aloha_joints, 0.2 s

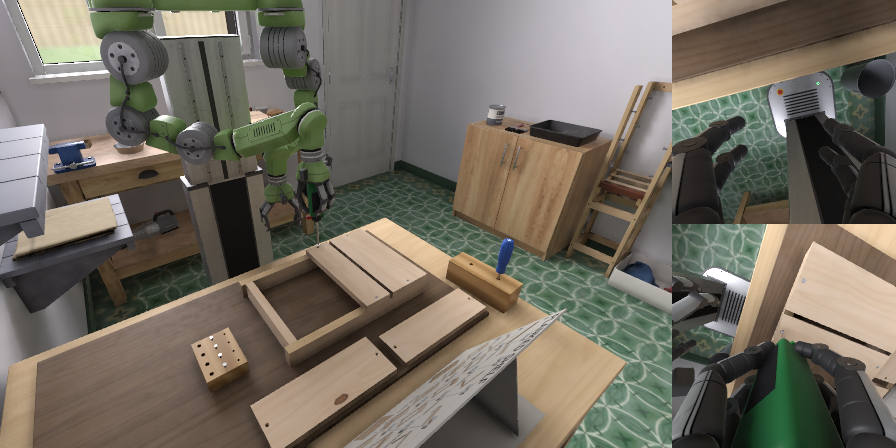R joints -54 -19 78 48 46 -134 78, 334 135 215, 6 0 -100, 91 42 5, 19, tips 20 -16 144, 18 18 145, -18 17 145, -18 -17 145. L joints -50 -58 34 117 38 -115 164, 163 97 97, 0 0 -100, -25 -97 0, 87, tips 19 51 146, 18 -51 147, -18 -51 147, -18 51 147. Torso joints 837. Base. Camera 1113 -312 700, -71 47 -52, 56 83 -1
[-0.876, -1.005, 0.593, 2.049, 0.664, -2.004, 2.858, 0.69, 0.019, 0.051, 0.146, 0.018, -0.051, 0.147, -0.018, -0.051, 0.147, -0.018, 0.051, 0.147, -0.948, -0.332, 1.366, 0.840, 0.809, -2.332, 1.365, 0.15, 0.020, -0.016, 0.144, 0.018, 0.018, 0.145, -0.018, 0.017, 0.145, -0.018, -0.017, 0.145, 0.837, 0.000, 0.000, 0.000]

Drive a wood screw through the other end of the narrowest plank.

[-0.868, -1.005, 0.594, 2.050, 0.667, -2.007, 2.853, 0.69, 0.019, 0.052, 0.146, 0.018, -0.052, 0.147, -0.018, -0.052, 0.147, -0.018, 0.051, 0.147, -0.938, -0.328, 1.336, 0.838, 0.807, -2.302, 1.351, 0.03, 0.019, 0.019, 0.120, 0.018, -0.035, 0.103, -0.018, -0.034, 0.103, -0.018, 0.035, 0.103, 0.836, 0.000, 0.000, 0.000]
